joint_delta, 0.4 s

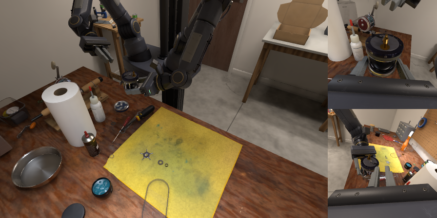R joints -12 25 6 105 70 41 43, 475 71 237, 21 92 -34, 94 -9 34, 13. L joints 30 25 8 113 58 61 43, 452 162 127, 30 -89 -34, -95 -32 0, 69. Torso joints 529. Base. Camera 898 632 594, -60 -41 -69, -56 83 0

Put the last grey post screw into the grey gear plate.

R422495451431261508516500 L531494480478470550502490 B500500500
